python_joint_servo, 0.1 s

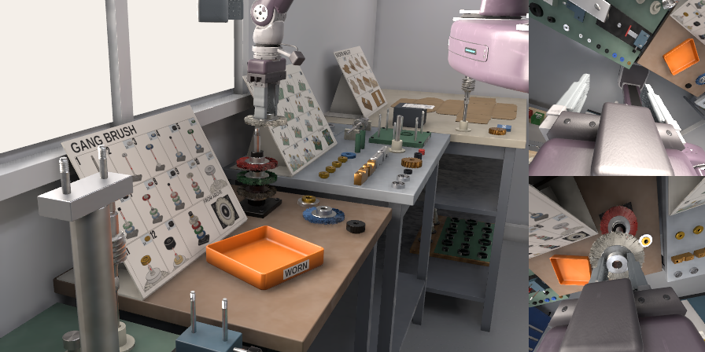R joints 26 52 25 68 0 34 0, 491 -395 250, 1 -1 -100, -43 -90 0, 37. L joints 18 29 0 97 0 55 -18, 466 318 489, 0 0 -100, 0 -100 0, 94. Torso joints 895. Base. Camera 357 935 497, 10 -95 -29, -99 -11 1
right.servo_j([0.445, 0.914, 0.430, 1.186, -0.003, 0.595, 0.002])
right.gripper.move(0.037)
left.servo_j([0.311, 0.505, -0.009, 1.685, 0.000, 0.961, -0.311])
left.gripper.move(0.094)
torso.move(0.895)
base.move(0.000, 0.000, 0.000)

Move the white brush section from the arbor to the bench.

right.servo_j([0.397, 0.804, 0.533, 1.343, 0.009, 0.454, -0.013])
right.gripper.move(0.000)
left.servo_j([0.311, 0.504, -0.009, 1.686, 0.001, 0.960, -0.311])
